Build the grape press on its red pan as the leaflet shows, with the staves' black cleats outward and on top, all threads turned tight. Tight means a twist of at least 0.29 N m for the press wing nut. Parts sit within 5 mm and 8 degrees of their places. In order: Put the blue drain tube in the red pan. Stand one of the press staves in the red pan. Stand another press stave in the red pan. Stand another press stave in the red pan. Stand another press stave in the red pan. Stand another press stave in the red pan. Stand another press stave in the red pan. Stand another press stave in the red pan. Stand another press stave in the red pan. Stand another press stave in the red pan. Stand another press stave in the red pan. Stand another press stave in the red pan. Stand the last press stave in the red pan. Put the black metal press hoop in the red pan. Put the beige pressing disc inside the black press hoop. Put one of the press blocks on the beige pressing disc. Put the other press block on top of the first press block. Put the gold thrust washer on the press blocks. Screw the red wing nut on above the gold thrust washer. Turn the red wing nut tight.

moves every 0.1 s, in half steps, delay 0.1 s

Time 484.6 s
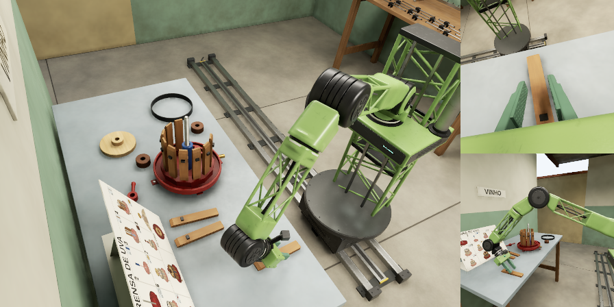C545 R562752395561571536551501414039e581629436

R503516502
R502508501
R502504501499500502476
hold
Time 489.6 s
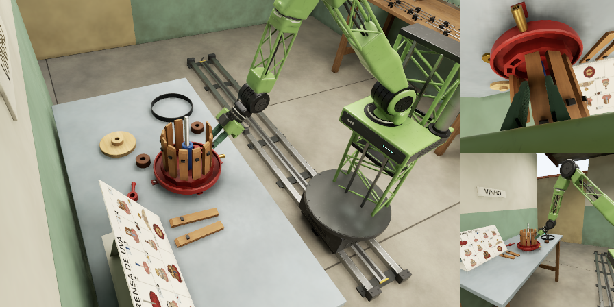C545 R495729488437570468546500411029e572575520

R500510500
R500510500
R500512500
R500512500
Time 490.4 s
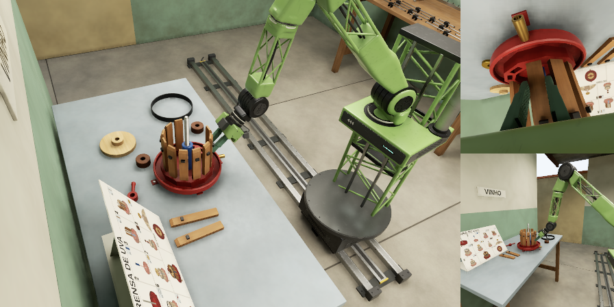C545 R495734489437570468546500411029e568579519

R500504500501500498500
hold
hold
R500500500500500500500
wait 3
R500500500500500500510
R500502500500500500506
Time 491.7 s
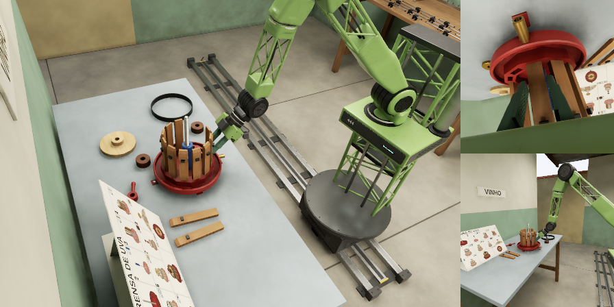C545 R495734489437571468546500411035e568579519

R504498500
R515492506
R530486512
R554480514503500495500
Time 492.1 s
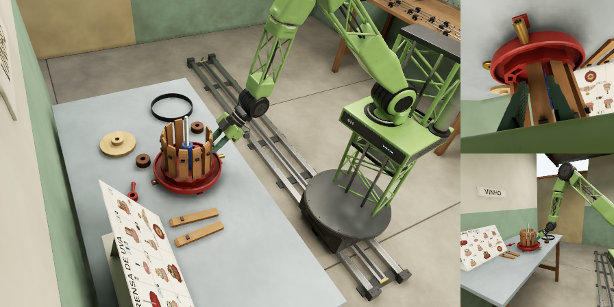C545 R496734489437571468546500411035e569578519

R574480503506498485500
R577488465513496477500
R570502432518496469504
R567508414520494465500
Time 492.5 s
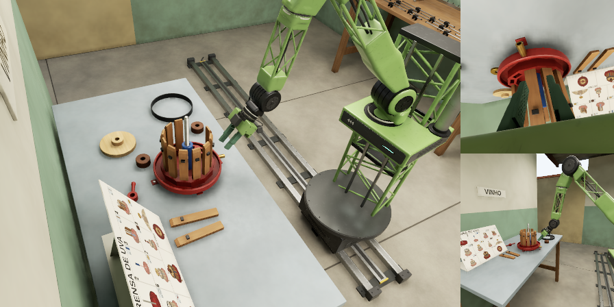C545 R510730488444578471547500412035e578570518

R564504419520494468500
R557504427518494471500
R550504434516494475500
R546502443515496477500
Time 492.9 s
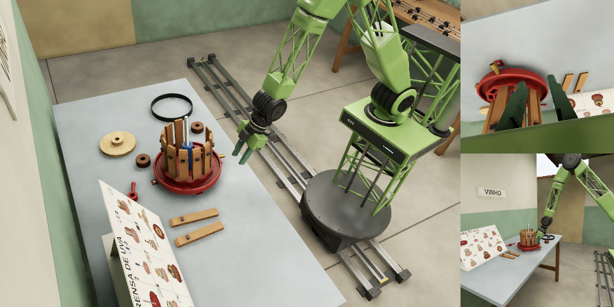C545 R524731470466592481551501414039e588567504

R546504443514496478500
R539504451511496481500
R526502466507498488500
R512500482504500493500
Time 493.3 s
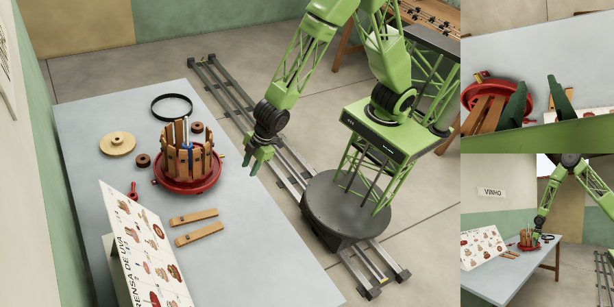C545 R533732459481598490554502416039e592568495

R506500494502500497500
hold
R500498500
hold
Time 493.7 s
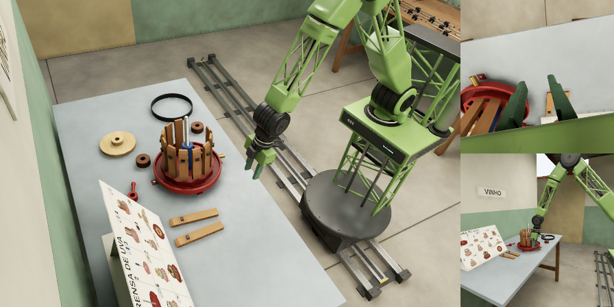C545 R535732456484598492554502416039e593569493

hold
hold
hold
hold
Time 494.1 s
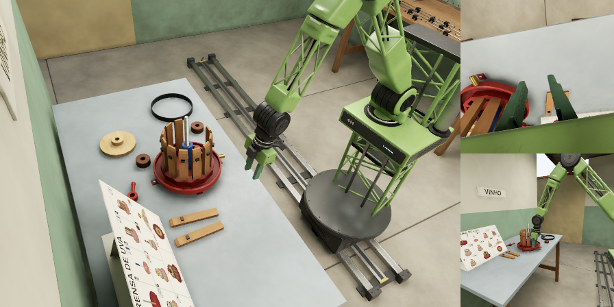C545 R535731456484598492554502416039e593569493

B500500491
B501501475
B501502457
B500503444
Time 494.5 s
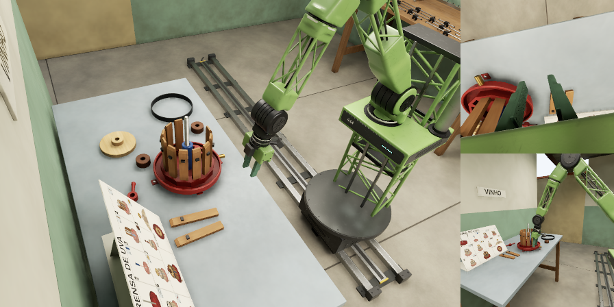C545 R531731461484598493551502414039e590569496

B500503439
B500502440
B500502449
B500502463
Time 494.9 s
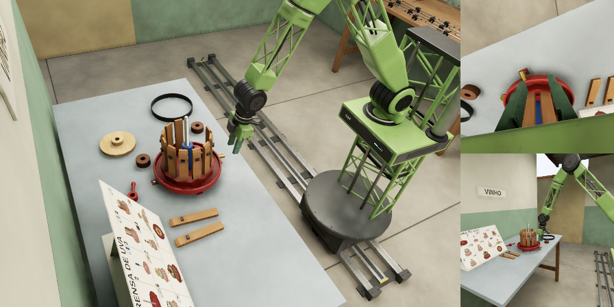C545 R517731491483598495535502406039e581569515

B500501481
hold
hold
hold
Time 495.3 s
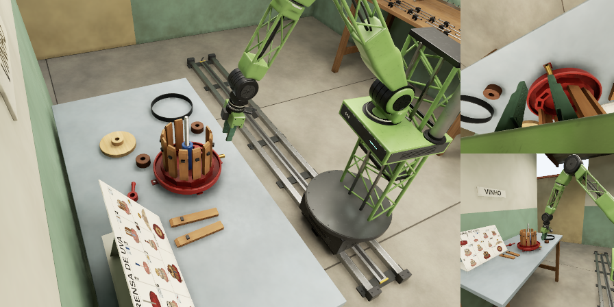C545 R512731504483598497528502404039e578569523

hold
R502502484500500498500
R505504462501500494500
R510506430504498491500
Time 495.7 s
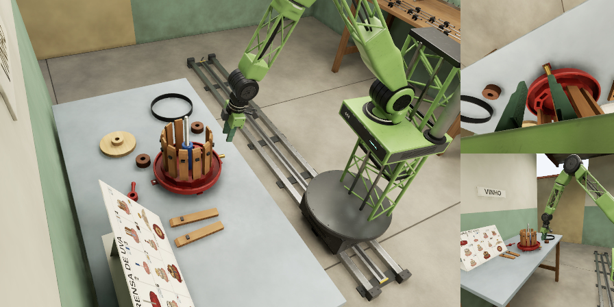C545 R513731502483599497528502404039e578569522

R514510405507498487500
R512512388510500486500
R509514385510500484500
R501514383510500482500
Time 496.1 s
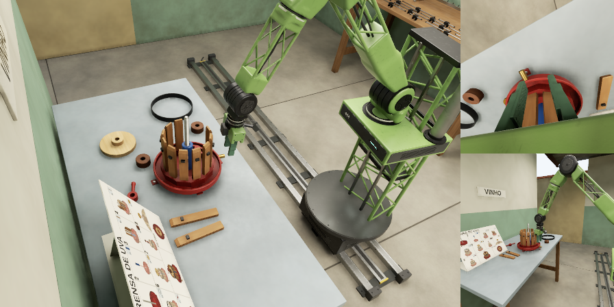C545 R515733483492600502529504404039e578573508

R490516385511500480500
R477516390509500478500
R465514395508498475500
R449518404506498473500
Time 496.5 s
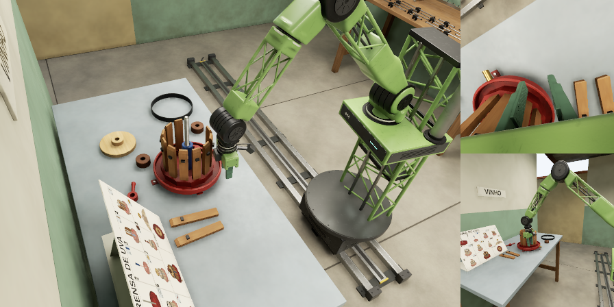C545 R513736458507599510530507405039e573586490

R441522410505498470500
R438520424503498470500
R438518430501500469500
R444520440501500471500
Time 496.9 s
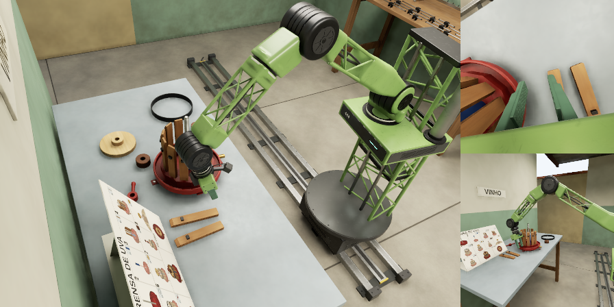C545 R501740439528595515533505406039e561609478

R454528450502500474500
R471530466503500480500
R489530485503500486500
R502520499
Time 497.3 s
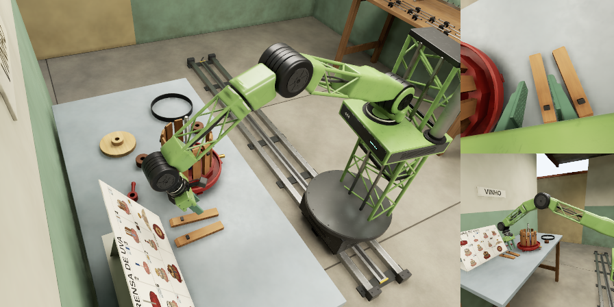C545 R492745427546587517534500406039e549635471

R503510503500500498500
hold
hold
hold
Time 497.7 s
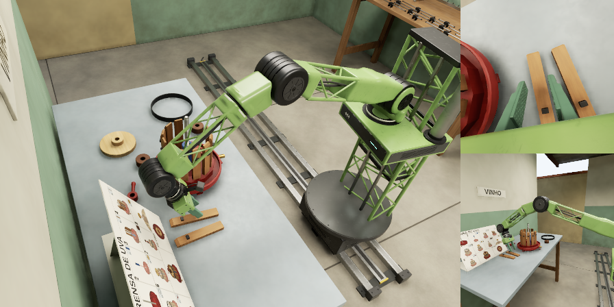C545 R492748427549586518534500406039e548639470

R501514502
R503530503
R504534501
R504530501
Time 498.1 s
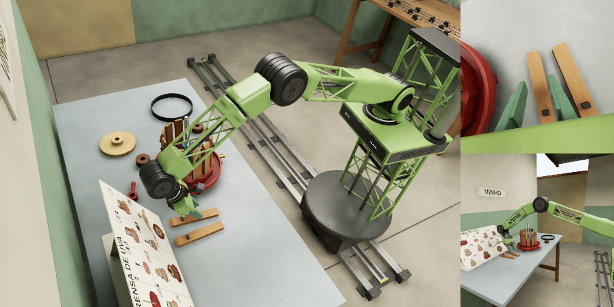C545 R492751428548586518534500406039e547640470

R504524501
R502518500
R502508500
R500504500500500500476
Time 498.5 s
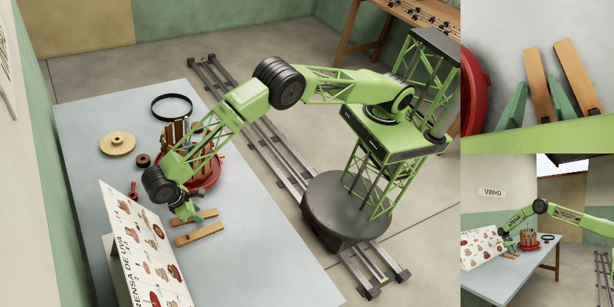C545 R493756428549586518534500406039e546642469

hold
hold
hold
hold
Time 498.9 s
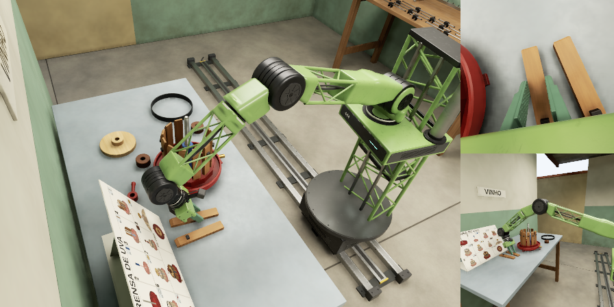C545 R493757428549586518534500406029e546643469

hold
R500496500
R500484500
R501468502498498501500
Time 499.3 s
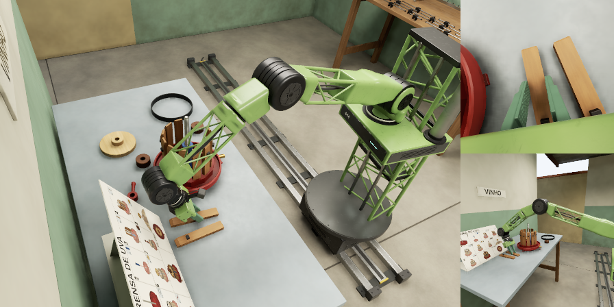C545 R493756428549586518534500406029e546643469

R509454514495496511500
R516446528493494523500
R524448538491490531500
R528464546489486537500
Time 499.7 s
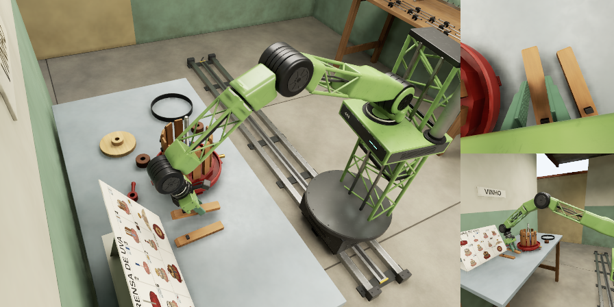C545 R495748431541590516536500407029e552628473

R531472551487484538500
R534470557487484538500
R533470561486484540500
R532468563484484541500
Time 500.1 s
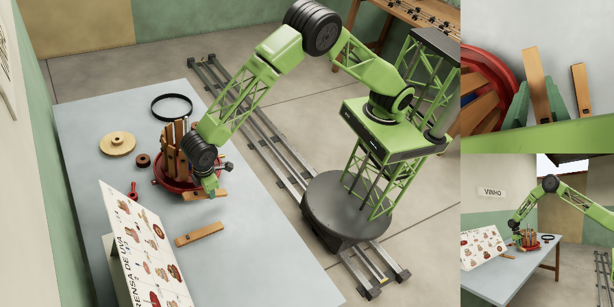C545 R502741442513599510546503411029e566600481

R532466567482484541500
R528466572480482541500
R521466575479482538500
R517466576477482536500
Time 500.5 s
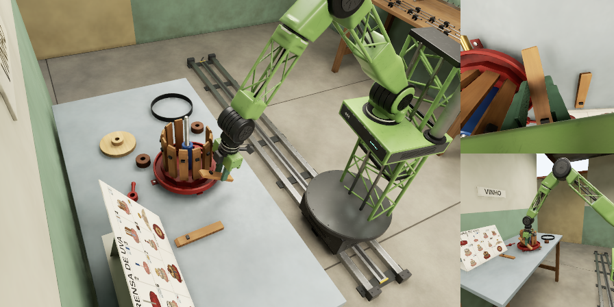C545 R509734457481598496556507417029e579578494

R510468578475480535500
R505468583472480532500
R498470586471480528500
R489474584470478524500
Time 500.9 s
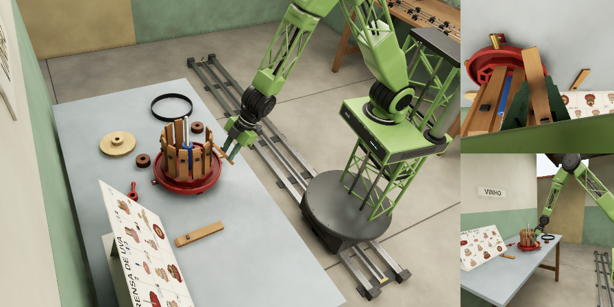C545 R511727474459587474565509425029e584567512

R473478580468480521500
R459482577469482519500
R437486565469482519500
R422488553467480519500
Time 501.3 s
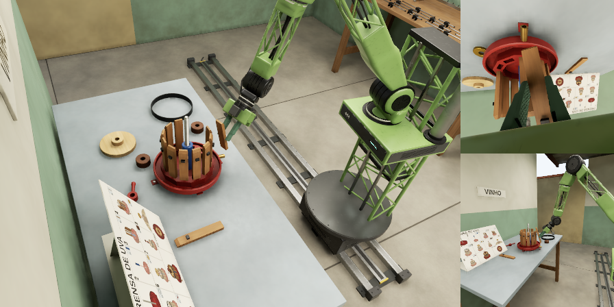C545 R506721492451571449575504434029e576568533

R421502529472482516500
R433516505479486511500
R458522488488490505500
R478520487
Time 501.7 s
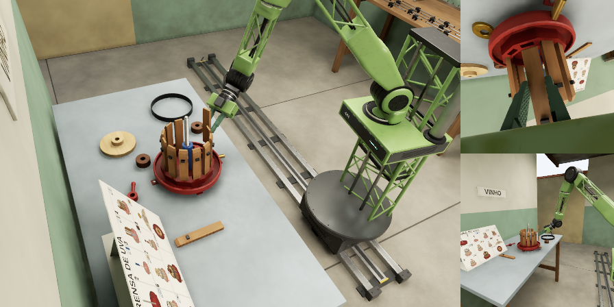C545 R491722499452553430583500444029e561580546

R495510488
hold
hold
hold
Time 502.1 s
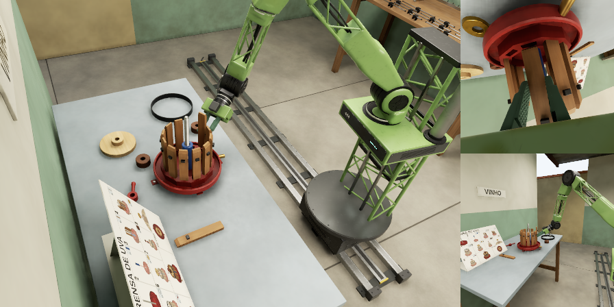C545 R488725497453552428584500445029e558584546

hold
R499502498500498502500
R495506495
R493510494
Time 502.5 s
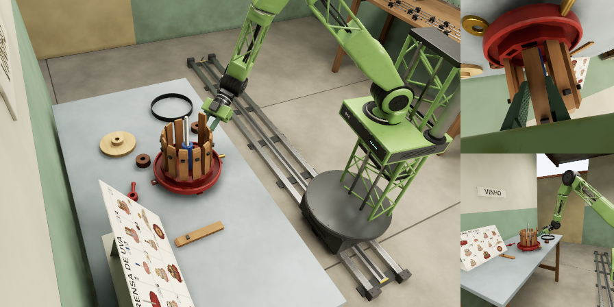C545 R488725496454551428584500446029e558584546

R497510495
R500510498
R500510500
R500510500
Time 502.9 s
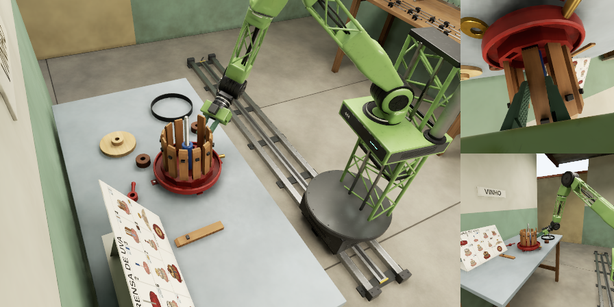C545 R487727496453551428584500446029e556586545

R500512500
R500512500
R500512500
R500510502
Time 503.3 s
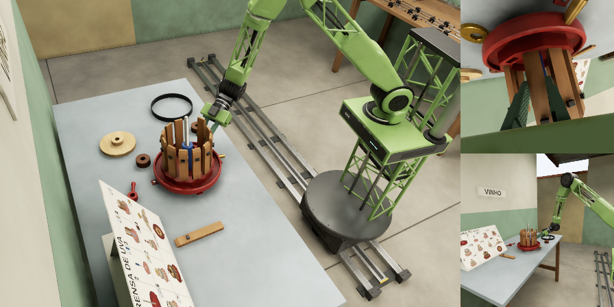C545 R487730496454551428584500446029e554588545

R500512502
R500512502
R500512500
R500512500
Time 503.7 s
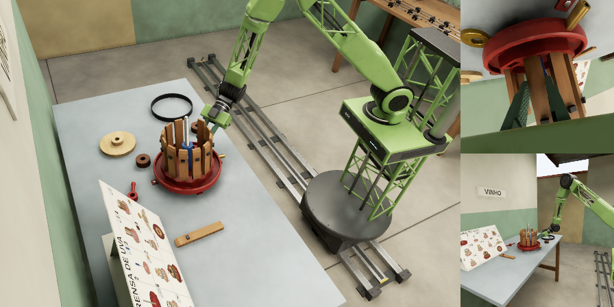C545 R487732496454551427584500446029e553590545

R500512502
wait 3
R500500500500500500500
hold
hold
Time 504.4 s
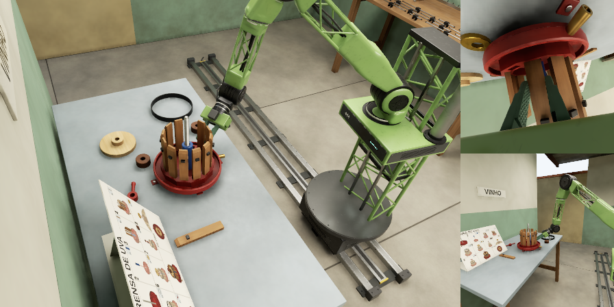C545 R487733496453550427584500446029e551591545

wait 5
R500500500500500500510
R500500500500500500506
R500502500
R500502500502500500500
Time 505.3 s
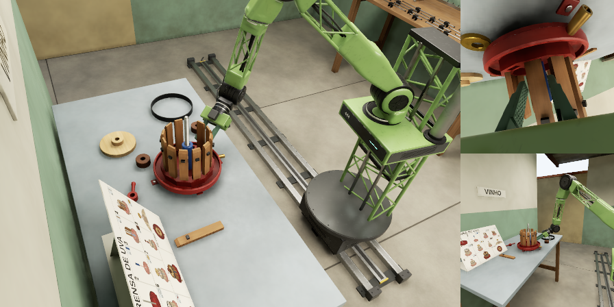C545 R487733496453550427584500446035e551591545

R500500500
hold
R503496505
R510492517
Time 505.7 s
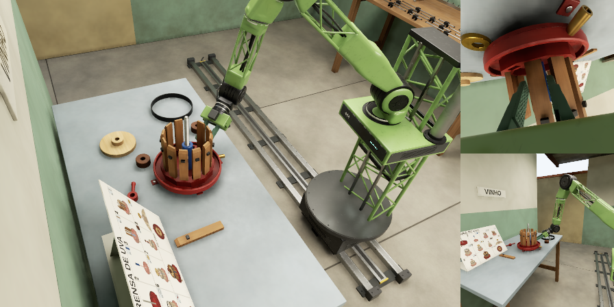C545 R487734496453551428584500446035e551591545

R523486526502502499500
R542486522511510490500
R560490506523518483500
R564500472532520479500
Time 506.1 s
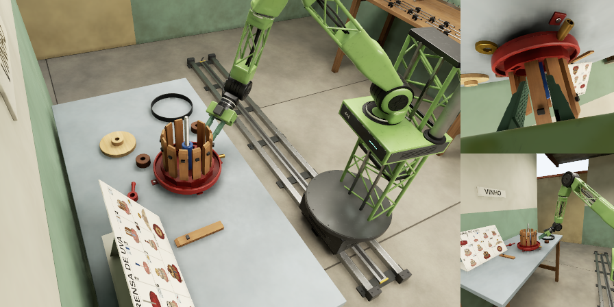C545 R494731500452557433581500442035e556586546

R558514446534522477504
R540516442533520481500
R525510455530518486500
R513508462527518490500
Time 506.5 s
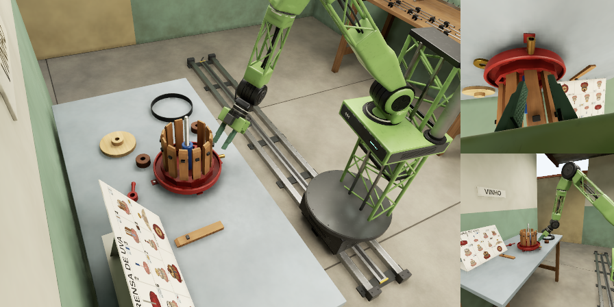C545 R504733490453577456572504431039e569575529

R515510452526516488500
R524516423526514477500
R529518404523514471500
R519514420518510475500
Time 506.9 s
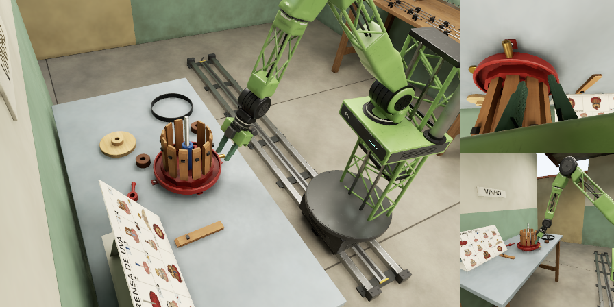C545 R509736477461589477564509424039e576573513

R503508451514508485500
R495506468511506488500
R496506466513506489500
R498504465511506488500
